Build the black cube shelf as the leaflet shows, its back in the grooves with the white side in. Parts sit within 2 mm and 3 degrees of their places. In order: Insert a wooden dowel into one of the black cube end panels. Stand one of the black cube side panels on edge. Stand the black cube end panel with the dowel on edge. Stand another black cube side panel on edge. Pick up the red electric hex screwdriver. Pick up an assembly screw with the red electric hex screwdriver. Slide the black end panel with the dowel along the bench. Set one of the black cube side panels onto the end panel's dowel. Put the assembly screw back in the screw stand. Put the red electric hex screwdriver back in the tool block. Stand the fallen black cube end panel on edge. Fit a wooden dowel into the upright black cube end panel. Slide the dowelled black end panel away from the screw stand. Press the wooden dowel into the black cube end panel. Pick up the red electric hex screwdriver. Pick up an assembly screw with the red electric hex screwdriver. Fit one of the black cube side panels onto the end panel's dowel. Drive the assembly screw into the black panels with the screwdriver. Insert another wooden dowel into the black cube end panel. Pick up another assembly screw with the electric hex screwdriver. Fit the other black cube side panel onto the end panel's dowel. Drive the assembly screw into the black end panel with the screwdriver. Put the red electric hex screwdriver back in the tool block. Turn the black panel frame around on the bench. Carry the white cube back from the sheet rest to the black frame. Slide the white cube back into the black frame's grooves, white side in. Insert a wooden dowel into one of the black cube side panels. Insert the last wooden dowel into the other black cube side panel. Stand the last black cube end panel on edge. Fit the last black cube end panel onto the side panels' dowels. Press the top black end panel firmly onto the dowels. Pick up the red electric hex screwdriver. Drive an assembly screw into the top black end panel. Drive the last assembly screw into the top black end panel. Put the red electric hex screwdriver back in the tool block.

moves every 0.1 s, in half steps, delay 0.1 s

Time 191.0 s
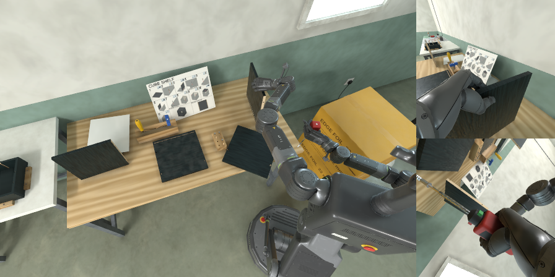C560 R635752422504500600400500504000t516535620i521553623m505543619r488548620l472594607e726749334 L571749496485577562598519500006t523466624i519443625m504447624r488450620l473449609e565712396

B553514502
B551514502
Rt502532486l499502499 B544513501
B535510501
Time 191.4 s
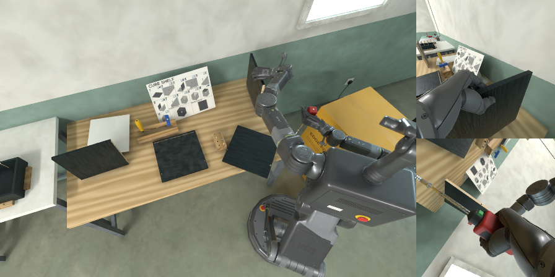C560 R637753446503500600400500503000t516535620i521553623m505543619r488548620l472595607e728749357 L573751520485578561598519500006t523466624i520443625m504447624r488450621l473449609e567712418

B523507501
B510503500
hold
hold
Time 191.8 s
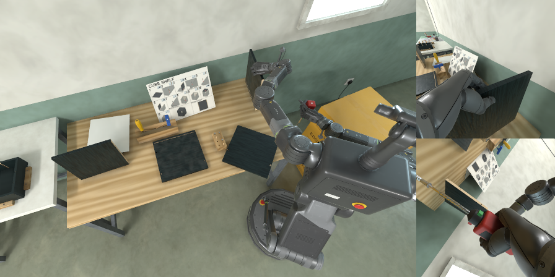C560 R638753454503500600400500503000t516535620i521552623m505543619r488548620l471595607e729749368 L573750528485577561598519500006t523466624i520443625m504447624r488450621l473449609e566712429

hold
hold
hold
Ri498475487
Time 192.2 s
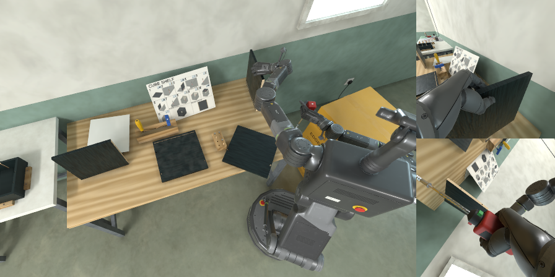C560 R638752453503500600400500503000t516535620i521552623m505543619r488548620l471595607e729749367 L574750527485577561598519500006t523466624i520443625m504447624r488450621l473449609e567712428

hold
hold
hold
hold
